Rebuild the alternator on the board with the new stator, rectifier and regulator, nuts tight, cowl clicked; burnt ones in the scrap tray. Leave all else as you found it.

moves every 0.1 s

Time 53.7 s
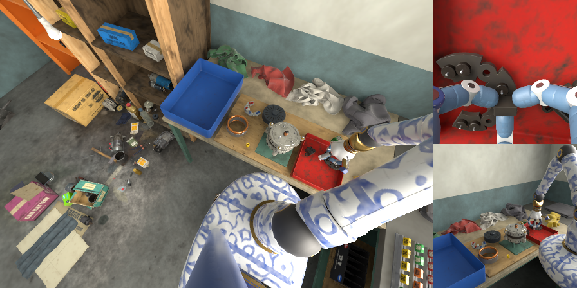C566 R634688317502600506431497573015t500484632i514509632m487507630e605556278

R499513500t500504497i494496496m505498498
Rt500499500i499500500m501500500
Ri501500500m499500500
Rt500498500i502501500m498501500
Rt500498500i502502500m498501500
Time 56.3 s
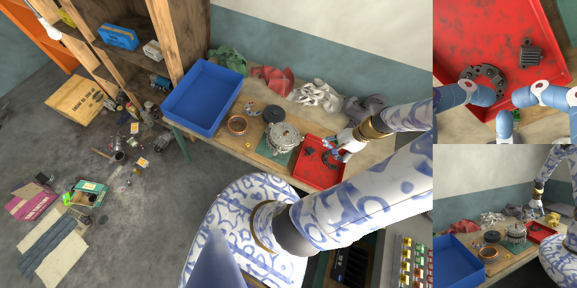C566 R623662317503600505509495599020t500481632i515509632m485509632e583540274

R460486501501551503500
R458491501500550503500
R458494501500551503500
R457496501500551503500
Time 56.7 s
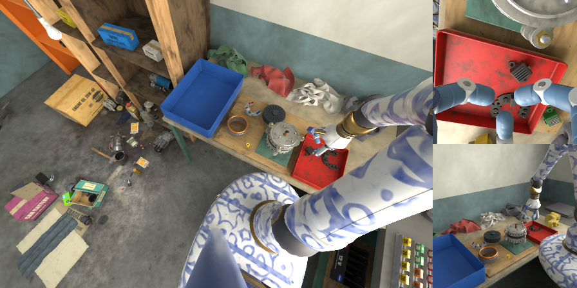C566 R606657317503600505574495567023t500480632i516510633m483510633e570535272

R457497501500551503500
R457497502500551502500
R456496502501550502500
R456497501501547502500
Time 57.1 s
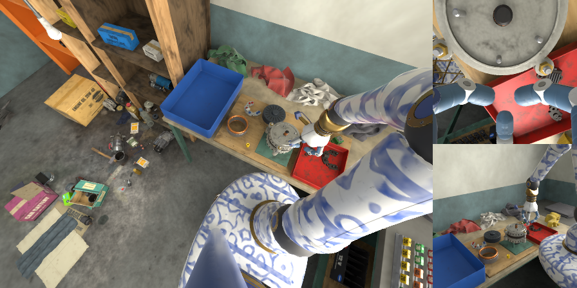C566 R587656318503600504600497500023t500480632i516510633m483510633e560532268

R458498501501543502500
R463501501500533502500
R470505500500519502500
R481506500500509501500
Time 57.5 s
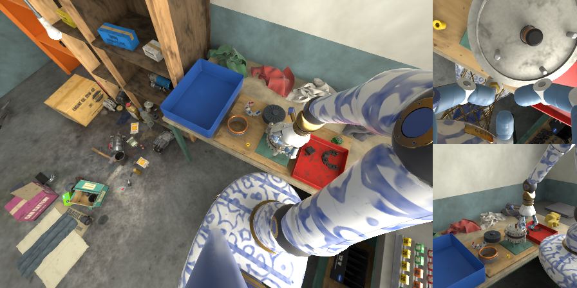C566 R572656318502600503589500454023t500480632i516510633m483510633e555532266

R491503500
hold
R500500500
hold
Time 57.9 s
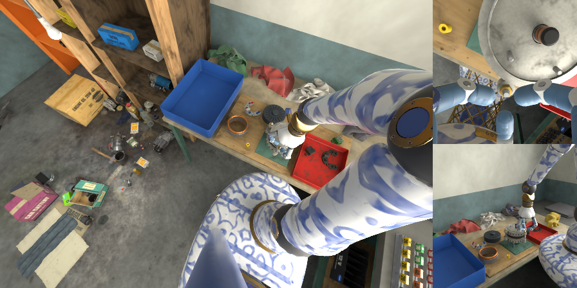C566 R569657318502600503588500452023t500480632i516510633m483510633e555532267

R501502501
R502507501
R502509500
R501509500
